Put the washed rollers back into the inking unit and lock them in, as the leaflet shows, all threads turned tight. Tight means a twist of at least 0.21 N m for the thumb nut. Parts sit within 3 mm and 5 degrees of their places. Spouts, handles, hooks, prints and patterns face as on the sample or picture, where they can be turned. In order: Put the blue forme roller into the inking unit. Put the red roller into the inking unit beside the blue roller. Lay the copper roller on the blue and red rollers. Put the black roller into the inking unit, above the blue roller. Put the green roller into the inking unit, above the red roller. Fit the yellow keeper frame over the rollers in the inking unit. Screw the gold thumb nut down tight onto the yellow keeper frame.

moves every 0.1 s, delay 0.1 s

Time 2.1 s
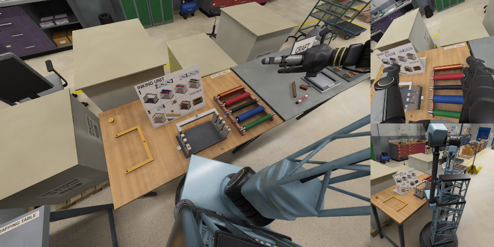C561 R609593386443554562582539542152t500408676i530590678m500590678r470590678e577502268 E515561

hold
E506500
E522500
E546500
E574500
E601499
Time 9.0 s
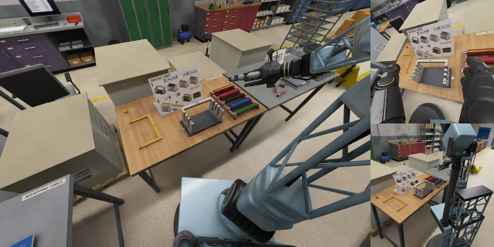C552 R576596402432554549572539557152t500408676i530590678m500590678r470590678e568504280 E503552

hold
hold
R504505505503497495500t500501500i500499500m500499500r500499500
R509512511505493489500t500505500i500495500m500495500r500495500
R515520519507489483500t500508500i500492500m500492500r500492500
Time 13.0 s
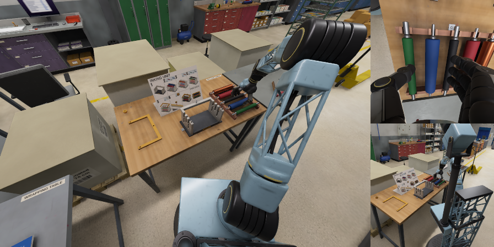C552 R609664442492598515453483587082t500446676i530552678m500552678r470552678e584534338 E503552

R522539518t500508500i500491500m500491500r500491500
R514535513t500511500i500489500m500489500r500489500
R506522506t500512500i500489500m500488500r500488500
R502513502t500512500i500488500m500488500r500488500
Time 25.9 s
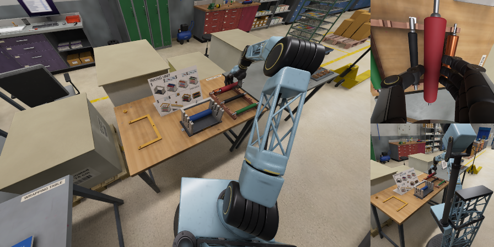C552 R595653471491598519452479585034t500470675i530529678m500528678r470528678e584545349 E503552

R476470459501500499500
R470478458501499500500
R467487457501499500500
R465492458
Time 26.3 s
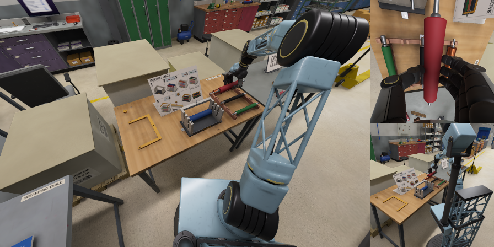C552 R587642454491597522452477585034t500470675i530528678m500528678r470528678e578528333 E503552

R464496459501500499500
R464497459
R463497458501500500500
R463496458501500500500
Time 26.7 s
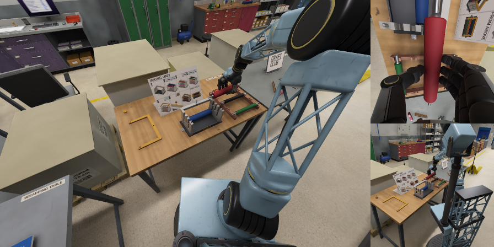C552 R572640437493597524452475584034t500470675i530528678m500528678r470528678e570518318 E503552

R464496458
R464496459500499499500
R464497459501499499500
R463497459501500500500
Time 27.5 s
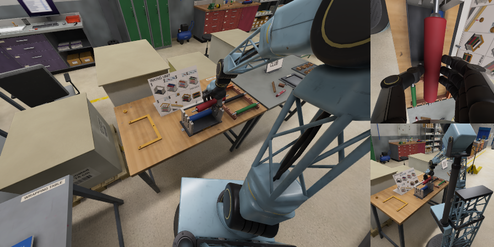C552 R542640403494596528451473583034t500470675i530528678m500528678r470528678e556505289 E503552

R490511489
R497510496
R500504499
R500500499
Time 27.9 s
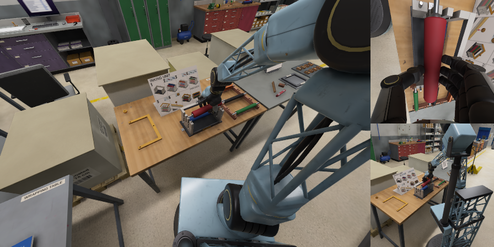C552 R537644397494596528451472583034t500470675i530528678m500528678r470528678e555505288 E503552

hold
hold
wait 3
R499503499
R498510499
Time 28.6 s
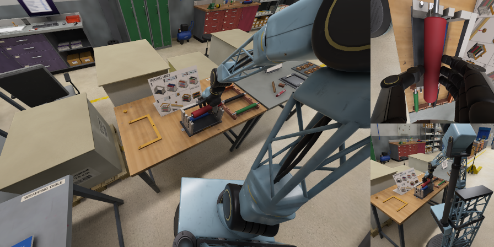C552 R537645397494596528451473583034t500470675i530528678m500528678r470528678e555505288 E503552

R498516499501501500500
R499516499
R500513499
R500509499
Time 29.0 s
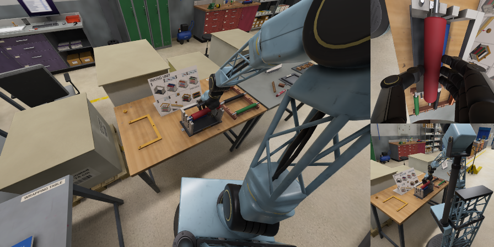C552 R536652397494596529452472583034t500470675i530528678m500528678r470528678e555506292 E503552

R498507498
R496506496
R498507498499500502500
R500509500497499505500
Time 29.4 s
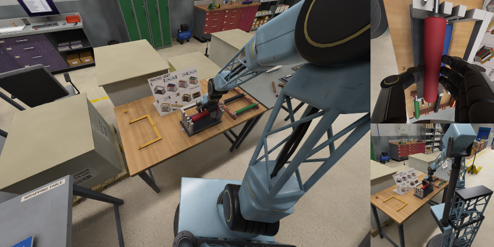C552 R535656396494596529452472583034t500470675i530528678m500528678r470528678e555507296 E503552

R502516500497500506500
R502523501498500504500
R501526500499500502500
R501525500
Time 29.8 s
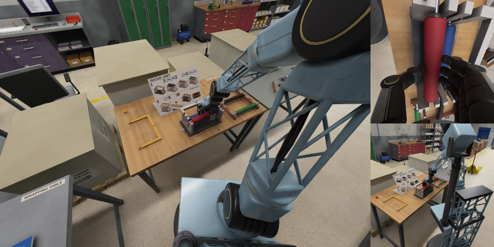C552 R535664396488596525454472584034t500470675i530528678m500528678r470528678e559510303 E503552

R501525499
R500524500
R500517500
R500508499
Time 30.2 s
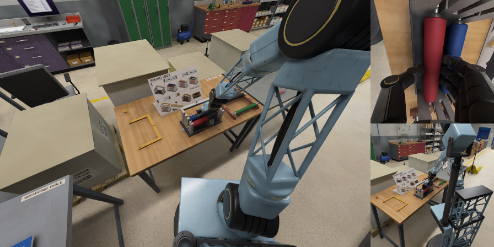C552 R536675396487596524454472584034t500470675i530528678m500528678r470528678e560514313 E503552

hold
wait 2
R501499500t500522492i500487496m500487496r500487496
Rt500508498i500496499m500496499r500496499
R500498499t500499500i500501500m500501500r500501500
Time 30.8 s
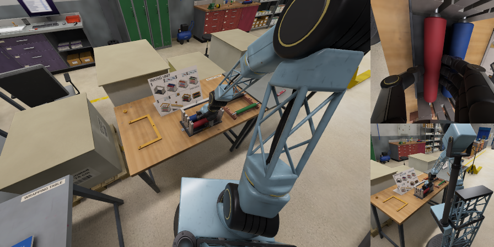C552 R536678396487596525454472584035t500470675i530528678m500528678r470528678e560515316 E503552

R500496499
R501489498i500501500m500501500r500501500
R502480498t500500499i500501500m500501500r500501500
R505468498t500497500i500503500m500504500r500504500
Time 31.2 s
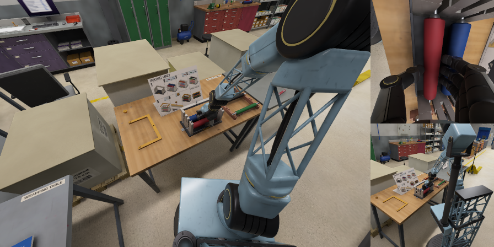C552 R536675396487596525454472584037t500468675i530530678m500529678r470529678e560514314 E503552

R509458500t500493500i500507500m500507500r500508500
R515452503t500490501i500510500m500510500r500510500
R519452507t500488501i500511500m500511500r500511500
R523457517500500501500t500487501i500512500m500512500r500511500
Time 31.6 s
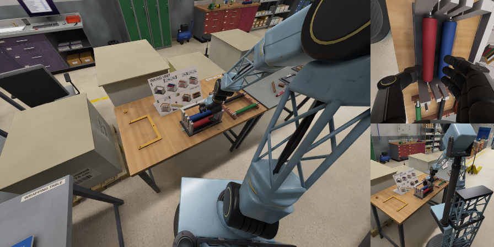C552 R540657397487596525454472584052t500462676i530537678m500537678r470537678e561509300 E503552

R525465526t500487500i500511500m500511500r500511500
R526479537501499501500t500491500
R524491545
R524498549
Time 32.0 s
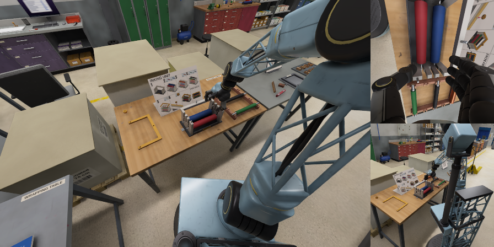C552 R551645409486595526454470583076t500449676i530549678m500549678r470549678e564508297 E503552

R523500550
R524500549502500500500
R523500549
R523502549
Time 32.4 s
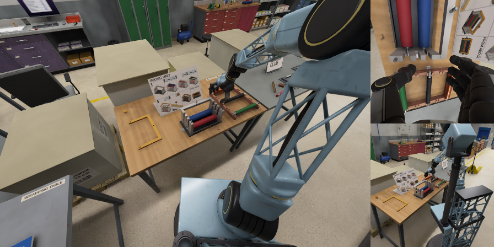C552 R560645430485595526453470583078t500448676i530550678m500550678r470550678e570514312 E503552

R521505549501501501500
R520508550502501501500
R520510549
R518513549502500500500
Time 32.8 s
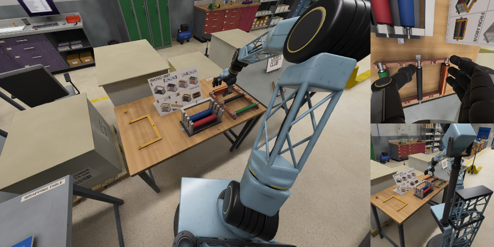C552 R569647451484595527454469583078t500448676i530550678m500550678r470550678e576524327 E503552

R517515549
R517516549502500500500
R518516549
R518516549502500501500
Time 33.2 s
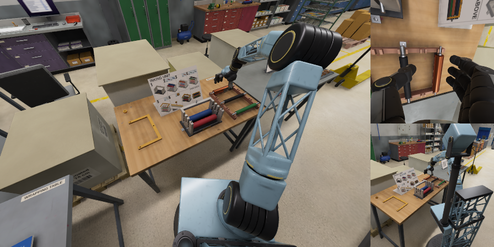C552 R576653471484595528454468583078t500448676i530550678m500550678r470550678e581538344 E503552

R517516548
R515517541
R511519533502500500500
R507520521
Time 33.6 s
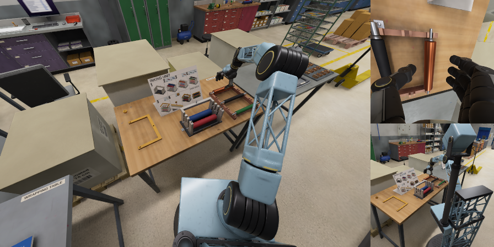C552 R582661489483594528454467582078t500448676i530550678m500550678r470550678e584557358 E503552

R504521511
R501517504
R500512501
R500506500
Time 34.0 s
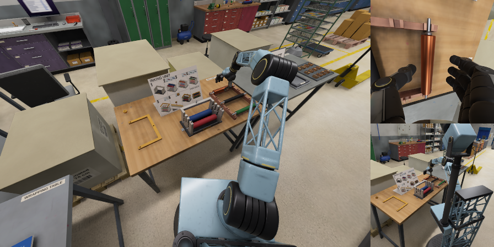C552 R584669494483594529454466582078t500448676i530550678m500550678r470550678e585566364 E503552

hold
hold
hold
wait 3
R508511505t500503500i500496500m500497500r500497500
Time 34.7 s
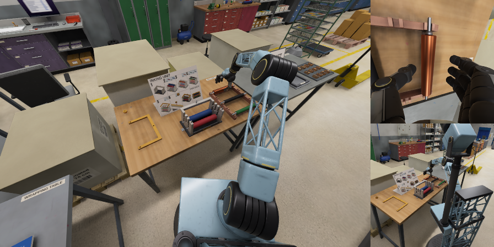C552 R584670494483594530454466582078t500448676i530550678m500550678r470550678e585566364 E503552

R515522510500501500500t500507500i500493500m500493500r500493500
R516530511t500510500i500490500m500490500r500490500
R511526508t500512500i500489500m500488500r500488500
R505518503t500512500i500488500m500488500r500488500
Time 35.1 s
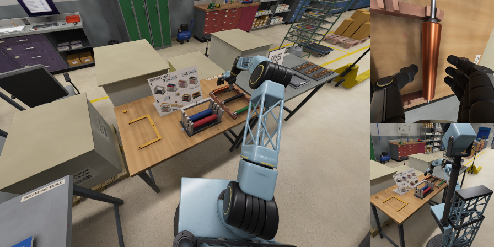C552 R589679497483594529454466582064t500454676i530542678m500542678r470542678e587573367 E503552

R502511501t500512500i500488500m500488500r500488500
Rt500512500i500488500m500488500r500488500
Rt500502500i500499500m500499500r500499500
Rt500507498i500497499m500497499r500496499
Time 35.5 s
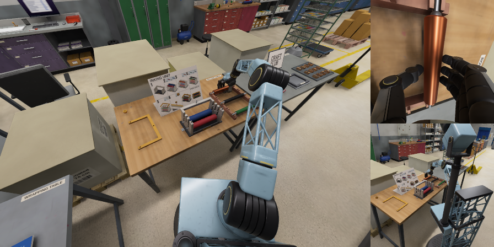C552 R590683498483594530454466582039t500467676i530530678m500530679r470530679e588577369 E503552

Rt500518493i500492497m500492497r500491497
Rt500529488i500485495m500484495r500484495
R500500500t500529488i500484495m500484495r500484495
R500498500t500529489i500483495m500482495r500482495
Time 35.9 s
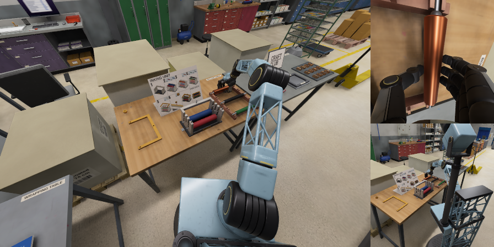C552 R590683498483594530454466582036t500470675i530530677m500529678r470529678e588577369 E503552

R500493500
R500486500
R500472499m500483495
R499459496
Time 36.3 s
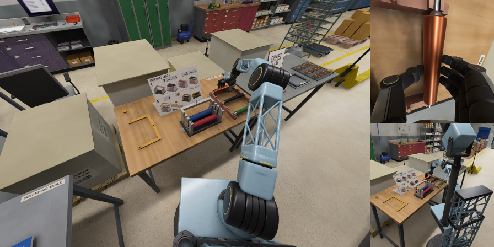C552 R590681498483594529454466582036t500469675i530529677m500528678r470528678e588577368 E503552

R497447487500500499500
R495445478499500498500
R492447470498500498500
R490454463497500498500
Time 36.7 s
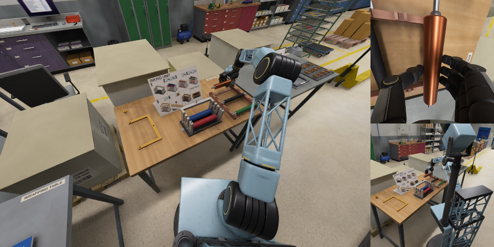C552 R588661492485594529454467582036t500469675i530528677m500528678r470528678e586564362 E503552

R488459460496500497500
R485462457496500497500
R479469455497500497500
R475477454497500497500
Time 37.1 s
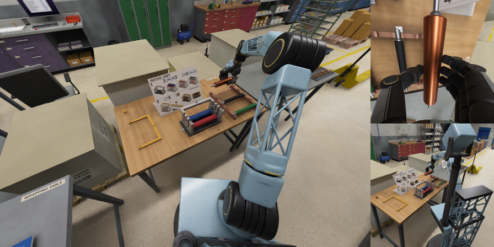C552 R583646475489596525453472584036t500469675i530528677m500528678r470528678e581545349 E503552

R470485453496500497500
R467492454496500497500
R465496454496500497500
R465496455496500497500
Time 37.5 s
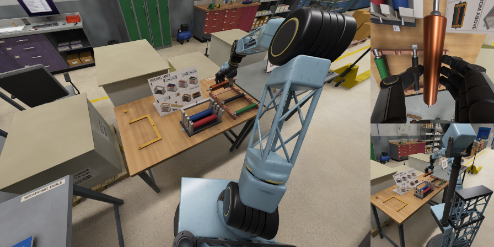C552 R571642456493597522452478585036t500469675i530529677m500528678r470528678e573529335 E503552

R466495455496500497500
R466496455497500498500
R466496454497500498500
R465496454496500497500
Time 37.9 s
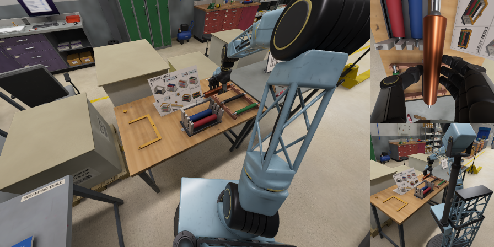C552 R557641437497598518452483586036t500469675i530529677m500528678r470528678e564520323 E503552

R465495455496500497500
R465496455496500498500
R467496455497500498500
R468497457497500497500
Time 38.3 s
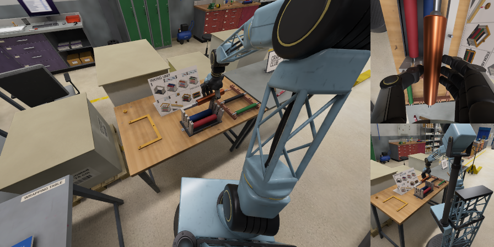C552 R542641418501599514451488586036t500469675i530529677m500528678r470528678e557513311 E503552

R472502465497500498500
R480507474497500498500
R490510486
R496509495
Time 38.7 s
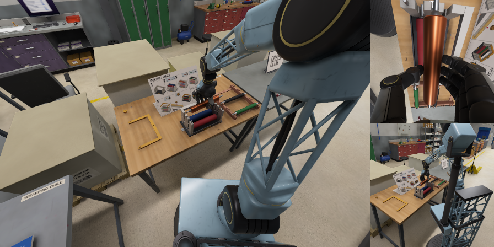C552 R532644405505599511451493587036t500469675i530529677m500528678r470528678e552510303 E503552

R500504499
hold
hold
hold
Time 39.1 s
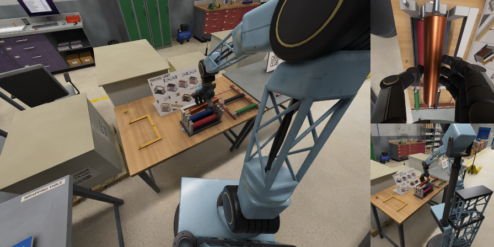C552 R532646404505599510451493587036t500469675i530529677m500528678r470528678e551510305 E503552

R500497500
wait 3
R499504500500501500500
R499512501
R499517501500501500500
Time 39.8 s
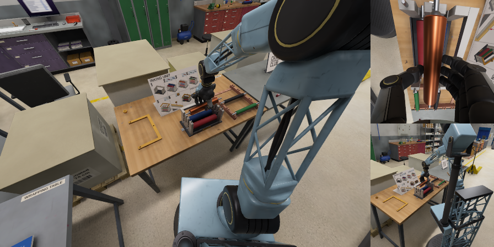C552 R532648405505599510452493587036t500469675i530529677m500528678r470528678e551510305 E503552

R499516500
R499512499
R500509498
R499507498
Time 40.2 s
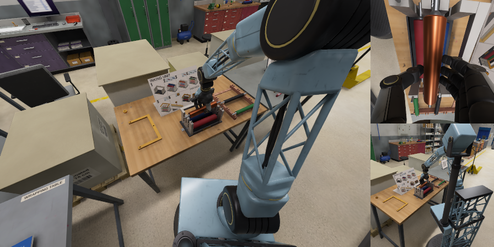C552 R531656405505599510452493588036t500469675i530528677m500528678r470528678e550513310 E503552

R497505497500500501500
R497506498499500503500
R499508499498500505500
R500512500497500505500
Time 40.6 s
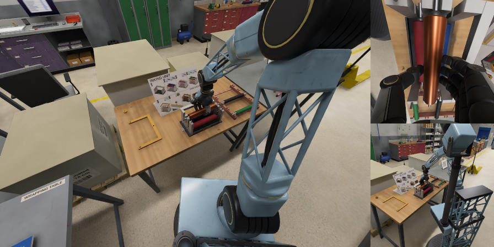C552 R531660404502600509452493588036t500469675i530528677m500528678r470528678e551514313 E503552

R501515501498500504500
R501516501499500503500
R501515500
R500511500
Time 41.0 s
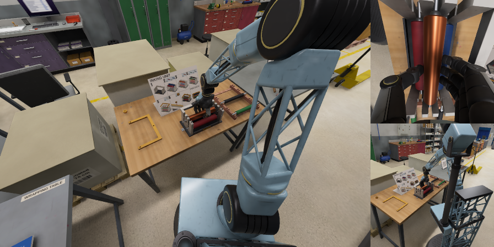C552 R531668405497600506453493588036t500469675i530528677m500528678r470528678e554517319 E503552

R500506499
R500501499
R501498500
hold
R500497500
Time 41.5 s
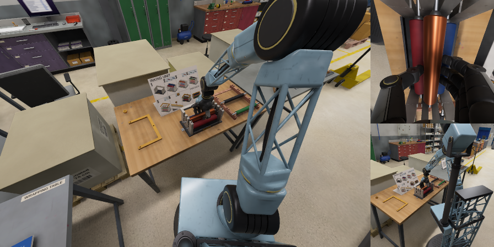C552 R531671405497600506452493588036t500469675i530528677m500528678r470528678e554518322 E503552

R500500500t500522492i500488497m500488496r500487495
R500499500t500508498i500496499m500496499r500495499
Rt500499500i500501500m500501500r500501500
R500498499
R500496499i500501500m500501500r500501500
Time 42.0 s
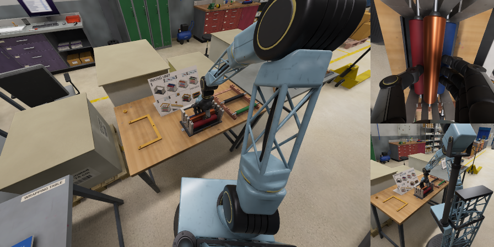C552 R531671405497600506453493588039t500467676i530530678m500529678r470529678e554518322 E503552

R501489498t500500499i500501500m500501500r500501500
R503479498t500497500i500503500m500503500r500503500
R509466498t500493500i500507500m500507500r500508500
R515456501501500501500t500490501i500510500m500510500r500511500
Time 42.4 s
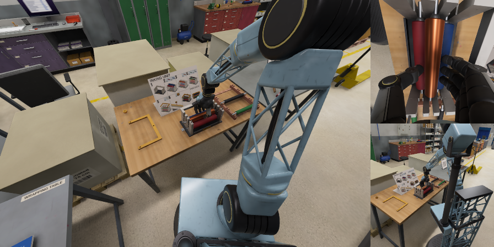C552 R532664404497600506453493588042t500466675i530532678m500532678r470532679e554516318 E503552

R525455507503500501500t500489501i500510500m500511500r500511500
R533461514504500502500i500507500
R540474523504500502500i500504500
R543486531504500502500
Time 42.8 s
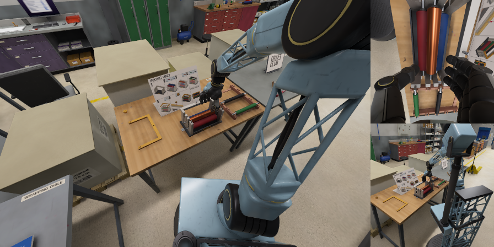C552 R543647409494599511453487587063t500456676i530542678m500542678r470543679e558511307 E503552

R544495535503500502500
R544499536504500502500
R544501536504500502500
R544503537504500502500
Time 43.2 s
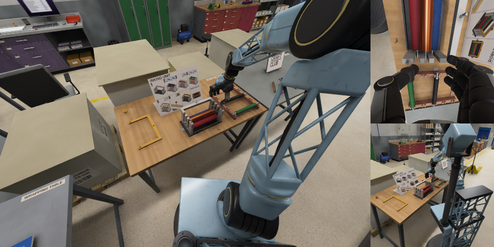C552 R561645423491598516453481586065t500455676i530543678m500543678r470543679e565514312 E503552

R543507537505499502500
R542510537505500502500e530519523
R541513536505500502500e531522524
R541516537505500502500
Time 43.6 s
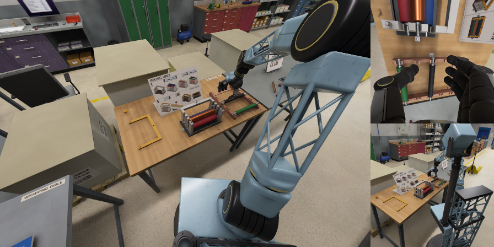C552 R579648439488597521453475585065t500455676i530543678m500543678r470543679e576521323 E503552

R540518537505500502500
R539518536505500502500
R535520532505500502500
R529521527504500502500
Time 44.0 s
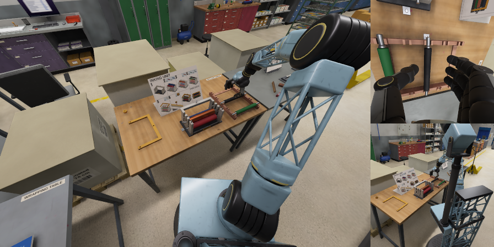C552 R595655454485595527454469583065t500454676i530543678m500543678r470543679e589532334 E503552

R518522518503500501500
R509522509
R502519503
R500513501
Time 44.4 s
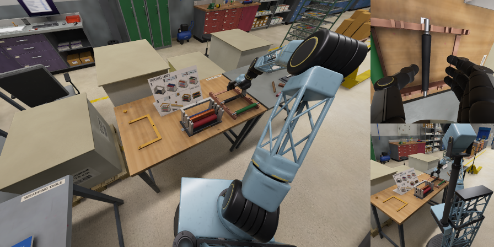C552 R602665461483594529454466582065t500454676i530543678m500543678r470543679e596541340 E503552

R500507500
R500502500
hold
hold
hold
